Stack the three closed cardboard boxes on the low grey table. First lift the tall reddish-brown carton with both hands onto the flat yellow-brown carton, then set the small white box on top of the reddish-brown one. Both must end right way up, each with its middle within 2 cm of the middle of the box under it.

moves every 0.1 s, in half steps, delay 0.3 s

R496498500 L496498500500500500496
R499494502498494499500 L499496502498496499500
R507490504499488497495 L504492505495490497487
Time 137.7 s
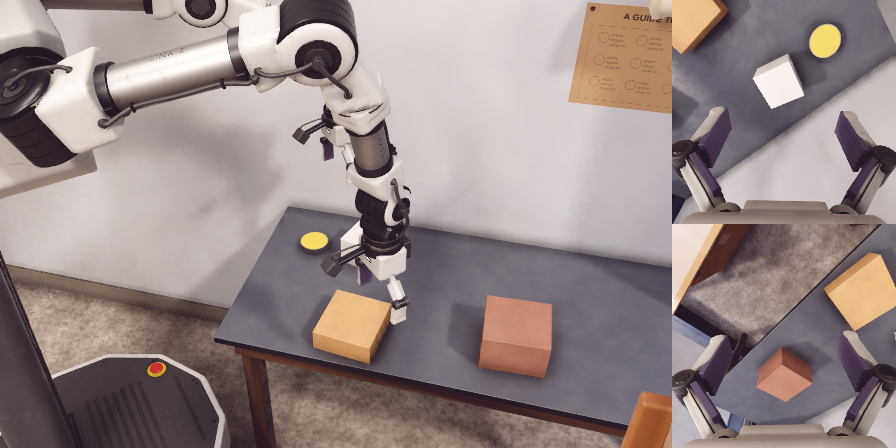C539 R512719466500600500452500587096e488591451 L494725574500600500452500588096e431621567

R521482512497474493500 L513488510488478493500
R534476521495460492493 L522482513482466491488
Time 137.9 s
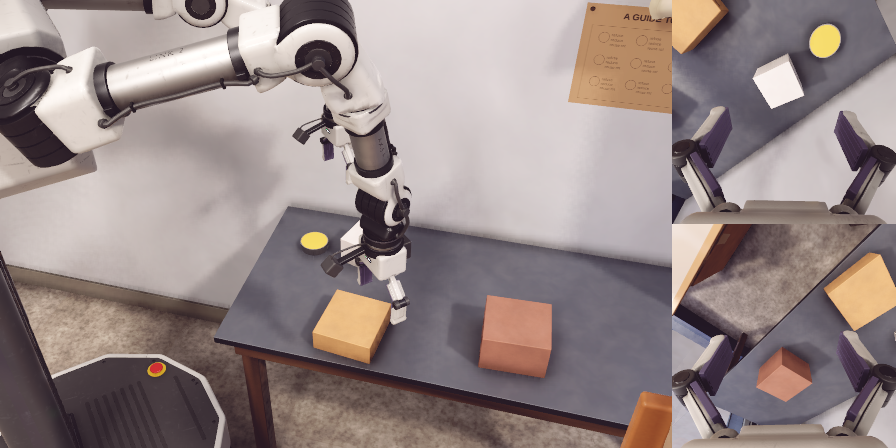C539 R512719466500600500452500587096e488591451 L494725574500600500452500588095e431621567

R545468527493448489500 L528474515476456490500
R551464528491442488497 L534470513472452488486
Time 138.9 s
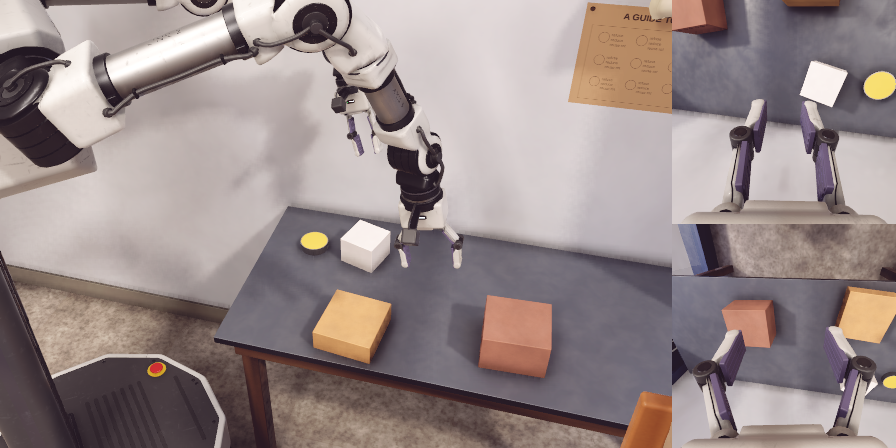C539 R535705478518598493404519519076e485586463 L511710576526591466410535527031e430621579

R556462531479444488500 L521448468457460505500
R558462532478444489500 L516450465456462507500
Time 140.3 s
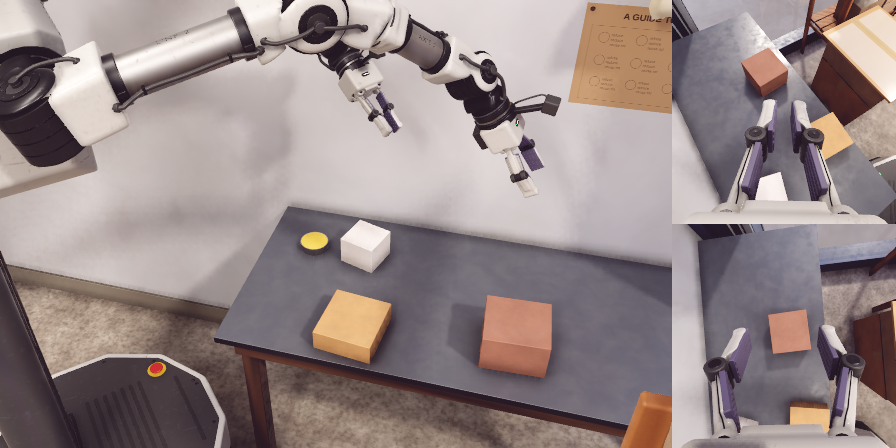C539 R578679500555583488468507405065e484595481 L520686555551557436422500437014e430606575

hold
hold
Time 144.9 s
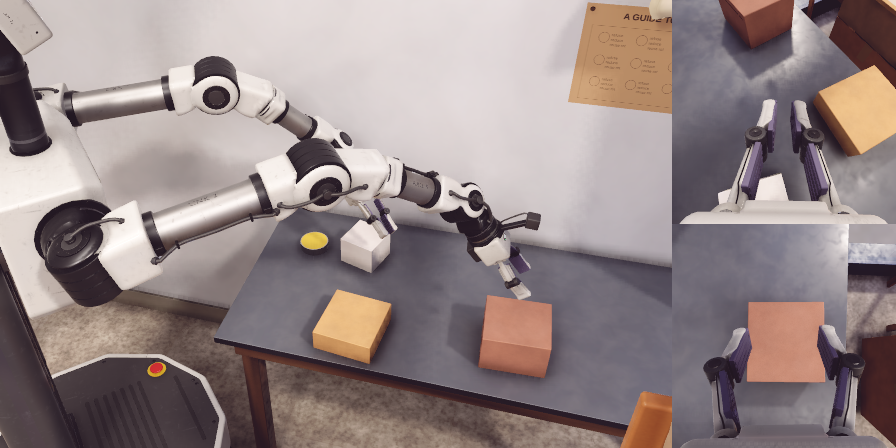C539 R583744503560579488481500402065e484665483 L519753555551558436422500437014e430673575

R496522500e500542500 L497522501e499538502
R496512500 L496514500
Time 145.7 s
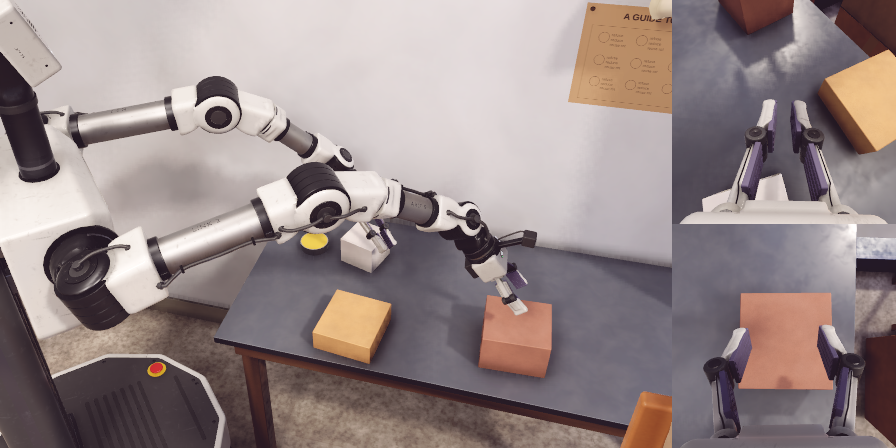C539 R583754503560579488481500402065e484675483 L519762555551558436422500437014e430683575

R499516497
R505534496
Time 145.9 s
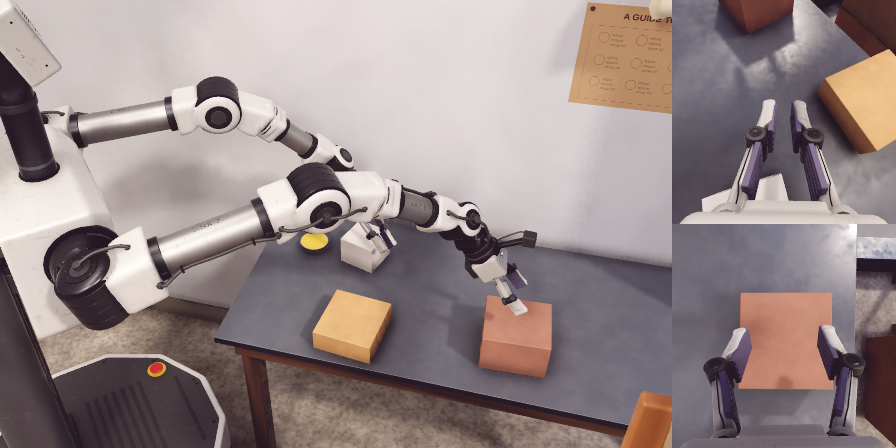C539 R583754503560579488481500402065e484676483 L519762555551558436422500437014e430683575

R508550495
R508556495
R503548495
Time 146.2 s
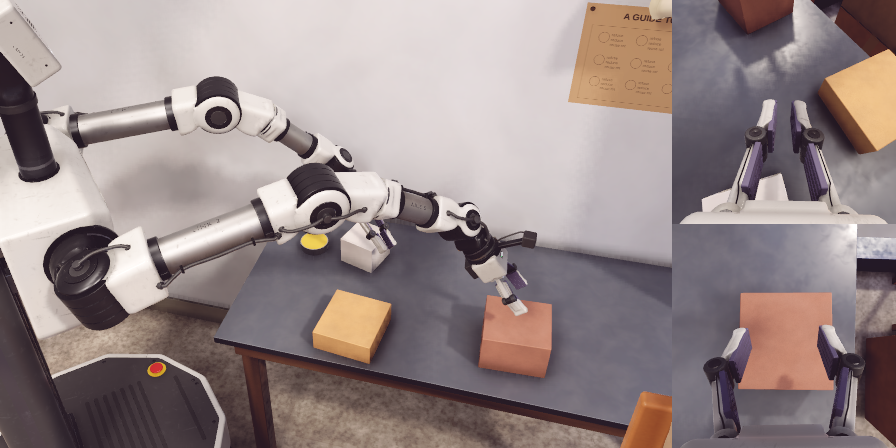C539 R583754503560579488481500402065e484677483 L519762555551558436422500437014e430683575

R499534497
R497520501
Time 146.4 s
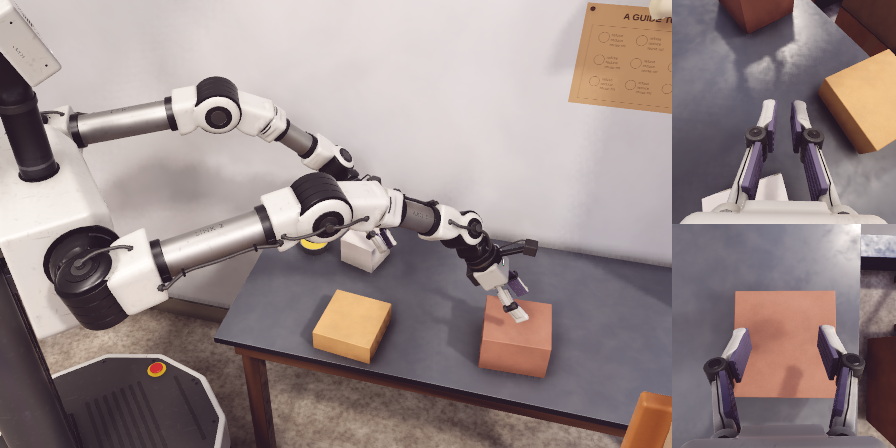C539 R584759503560579488481500402065e485682483 L519762555551558436422500437014e430683575

R495514501
R488512504
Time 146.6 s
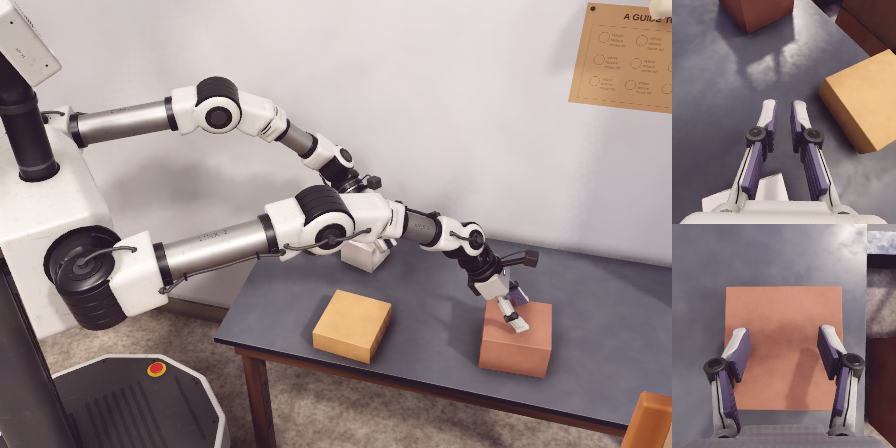C539 R585765502560579488481500402065e486688483 L519763555551558436422500437014e430683575

R479512508501498503500
R461510519500496507500
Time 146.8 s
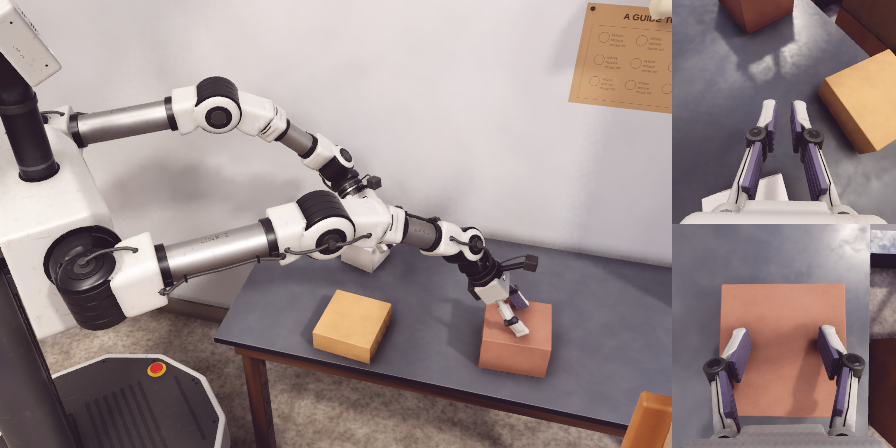C539 R585768502560579488481500402065e486690483 L519762555551558436422500437014e430683575

R446510524501496510500
R436510529503496511500
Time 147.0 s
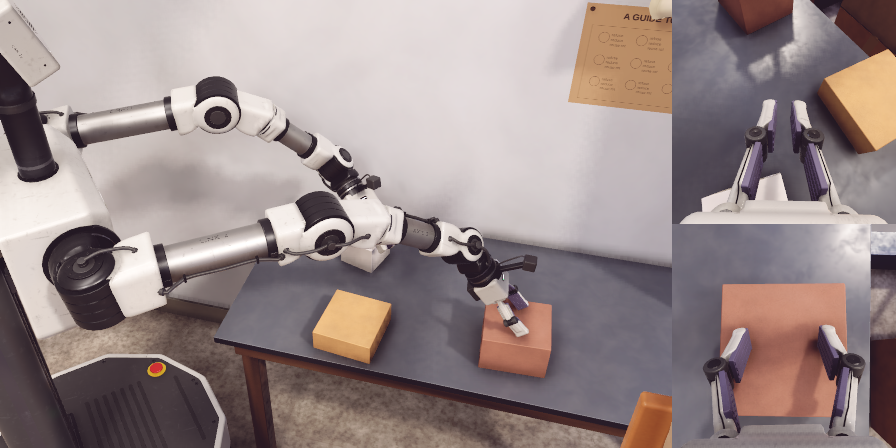C539 R585768502561578488481500402065e486690483 L519762555551558436422500437014e430683575

R431510533502496513500
R430510535502496513500
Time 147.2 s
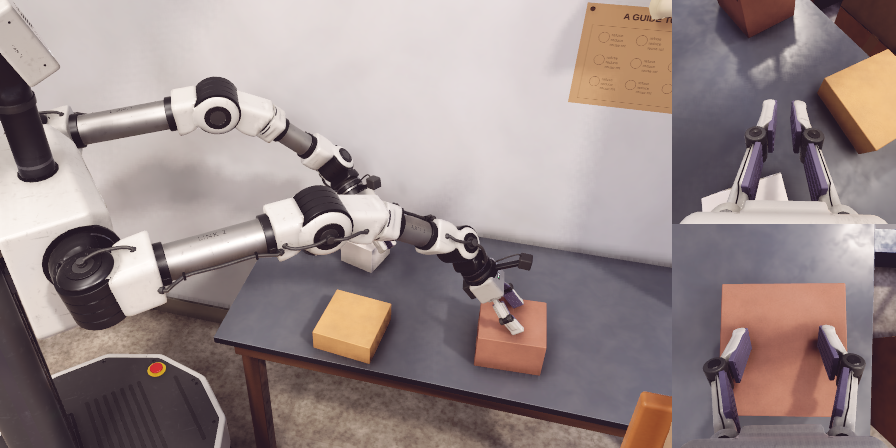C539 R582768504560579489482500402065e485687484 L519762555551558436422500437014e430683575

R430510535500496512500
R431510533500496512500
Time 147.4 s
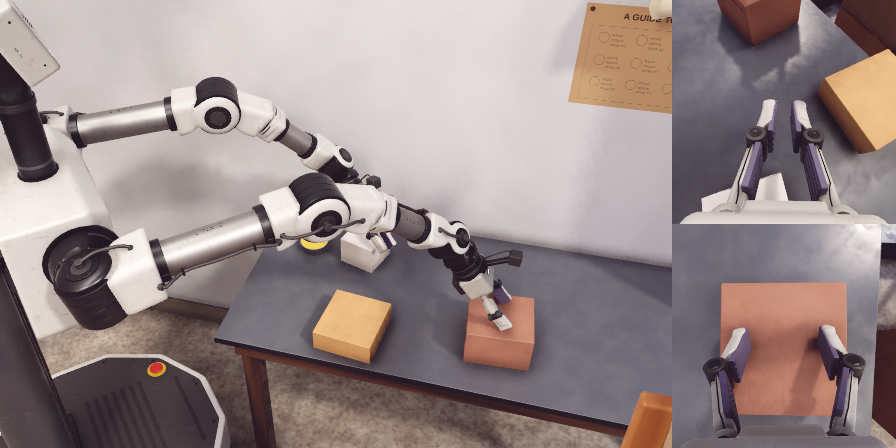C539 R576768507557581491484500401065e484681486 L519762555551557436422500437014e430683575

R431510533502494513500
R431510533502494513500
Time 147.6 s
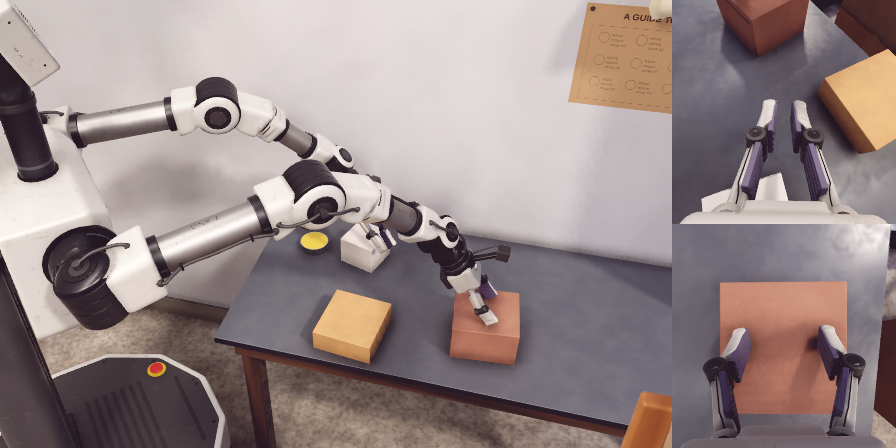C539 R569768511554583492485500401065e482676488 L519762555551557436422500437014e430683575

R431510533500496512500
R434510533500496512500
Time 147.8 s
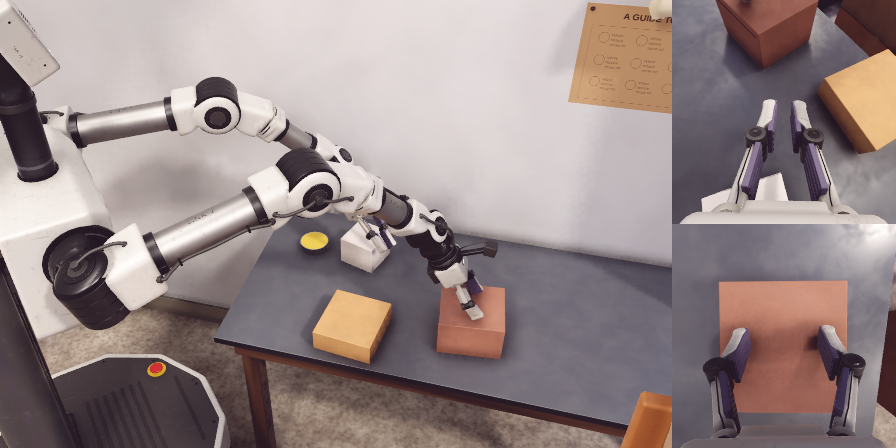C539 R563768515552585493487500401065e480672491 L519762555551557436422500437014e430683575

R440510530501496510500
R454510522500496507500
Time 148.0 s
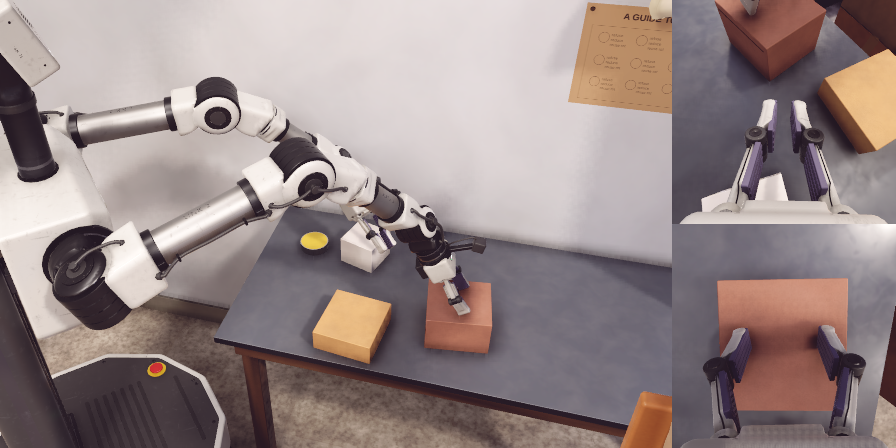C539 R556768519549587495489500401065e477669493 L519762555551557436422500437014e430683575

R469510512500498507500
R484510504
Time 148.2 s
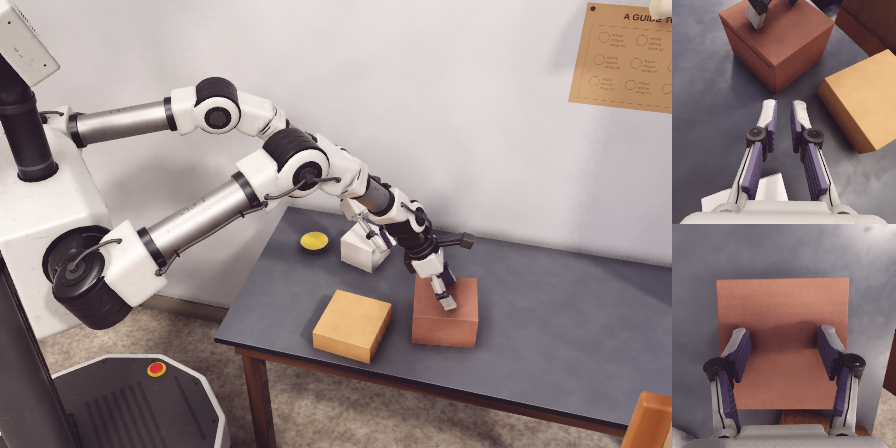C539 R551768521546588495490500401065e475666496 L519762555551557436422500437014e430683575

hold
hold
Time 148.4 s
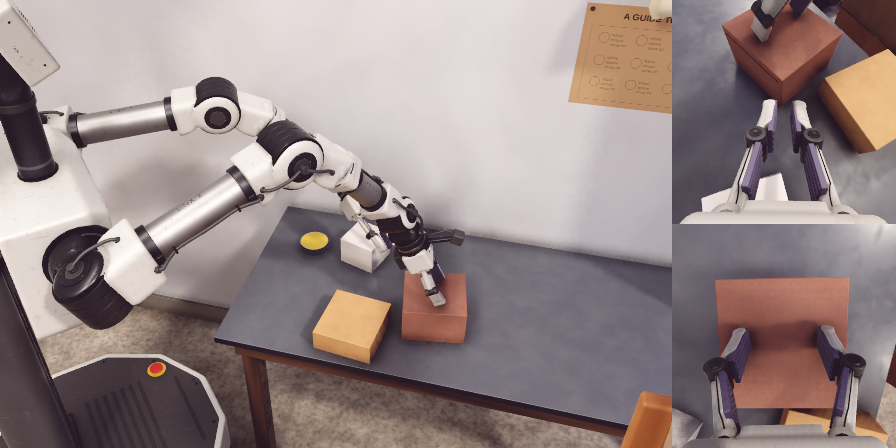C539 R545768525544590497492500400065e473664498 L519762555551557436422500437014e430683575

R494500499500500500507 L502512492500498500507
R498488496499504502500 L506528483502498501500
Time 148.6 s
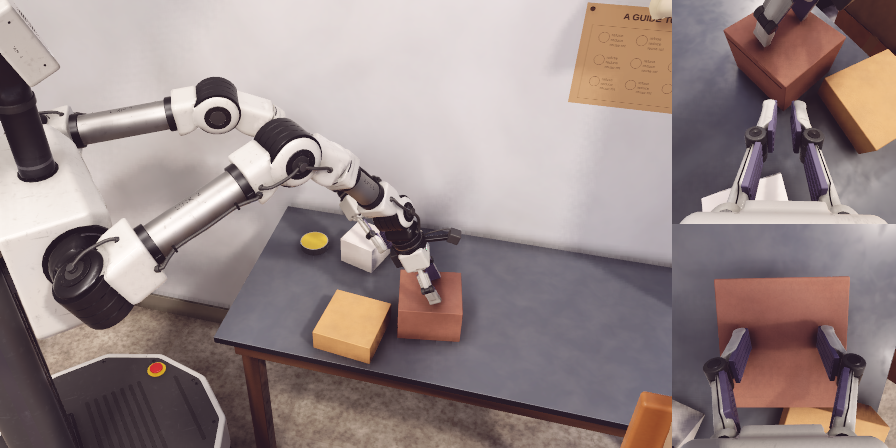C539 R544768526543590497492500400065e472664498 L519762555551557436422500437014e430683575

R503476490500512504500 L508542475503498502500
R509468485502524508509 L510544471503496502500
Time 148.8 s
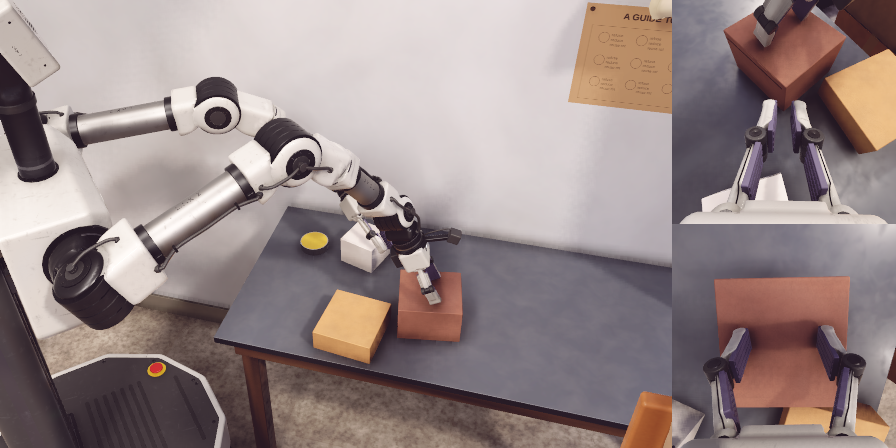C539 R544768526542591497492500400065e472663498 L519762555551558436422500437014e430683575

R512478479504536512500 L512540472503496502500
R517490475506546517509 L513530478
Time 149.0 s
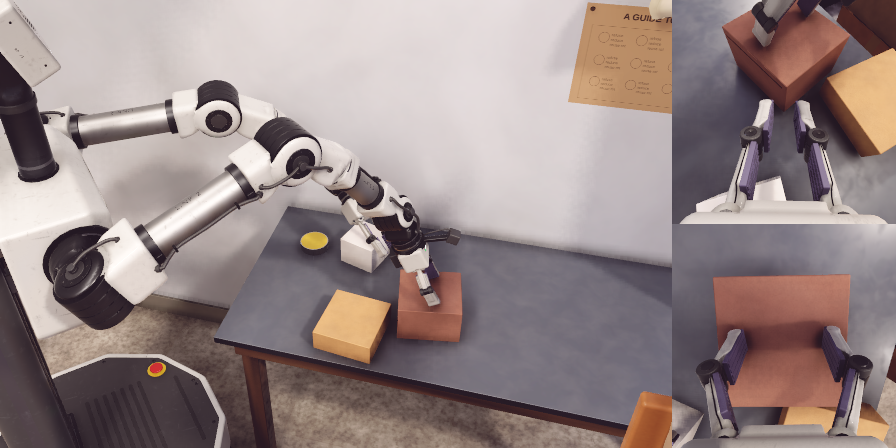C539 R543769525542591496492500400072e472663499 L519764554552558437422500437020e430686574

R519500472510550522500 L512520484
R519502472513552524505 L508514486500500500492
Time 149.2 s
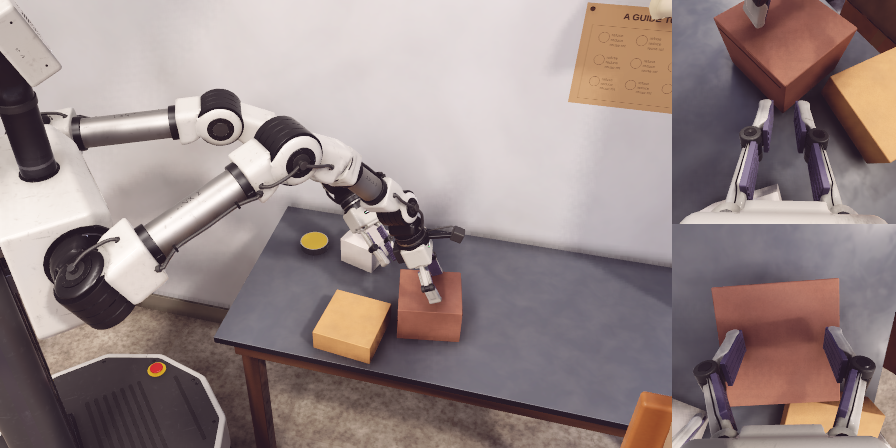C539 R544765524539592493483500401081e472662497 L521770551551559438423500436021e431690573

R519502472515550525500 L502506492
R517502471516548524500
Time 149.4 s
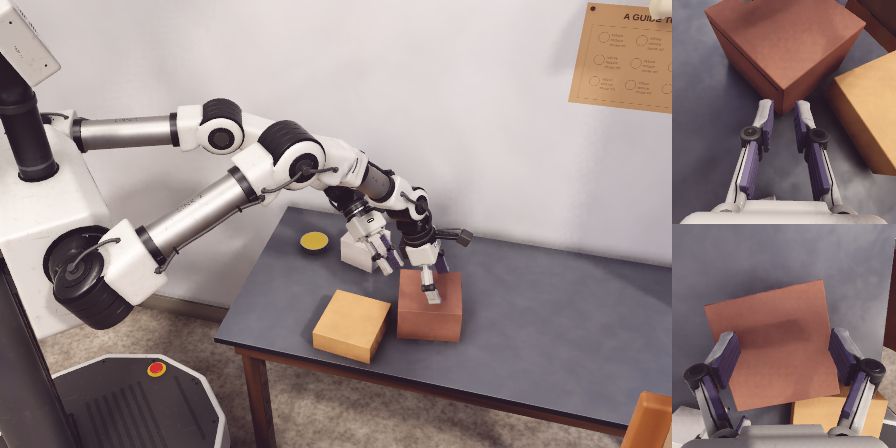C539 R546764521532594490468501405090e474664496 L523774548552560439424500435021e431695571

R514508476517540522500
R512518479516532519500
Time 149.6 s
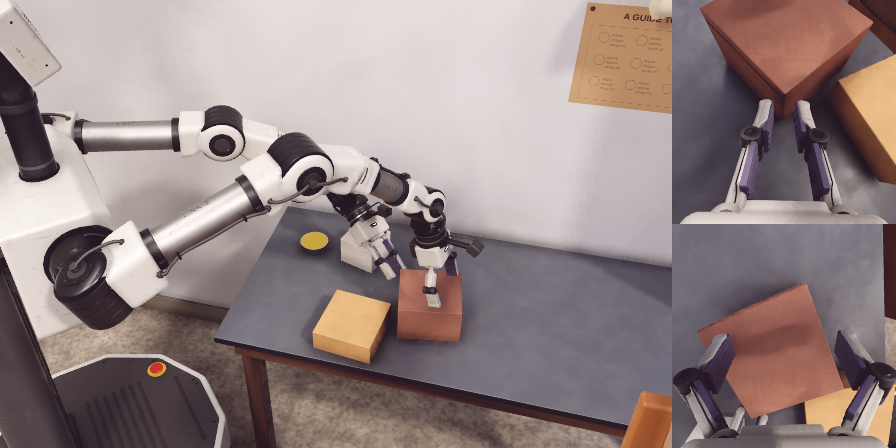C539 R548764519524596489455501411093e478669493 L524775547552560439424500435020e431698571

R508534486511520513500
R502546492506510506500
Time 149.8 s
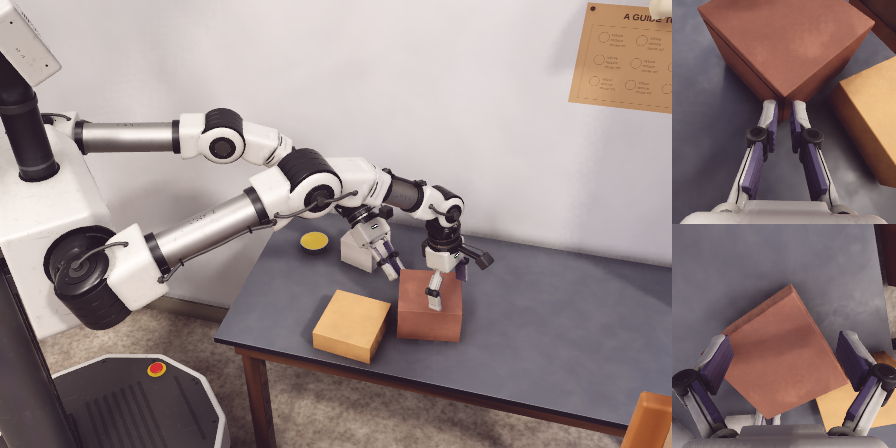C539 R551765516511599492436501423095e481675489 L525776547551560439424500435013e431699571

R496550500
R492542505
